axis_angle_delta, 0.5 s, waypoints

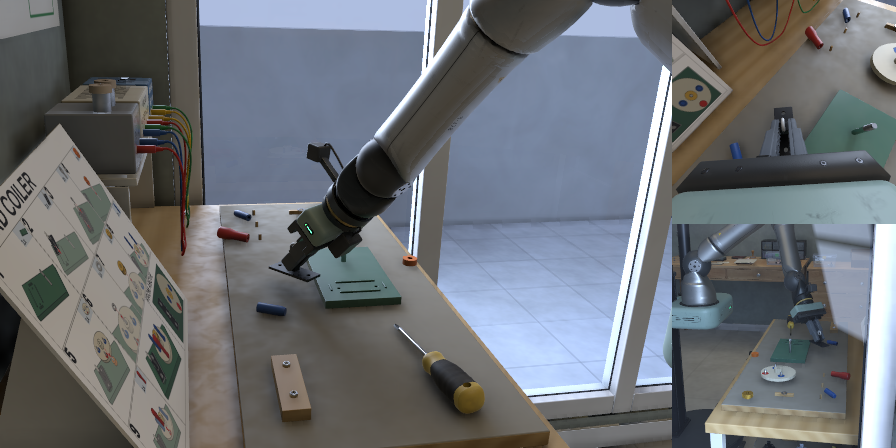R 567 -324 67, 43 -51 -74, -76 -65 0, 11. Base. Camera 702 558 429, -20 -92 -32, -98 20 3

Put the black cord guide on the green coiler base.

position: -4.5 1.4 0.2; rotation: 0.00 0.00 1.00 20.0; gripper: 0.0
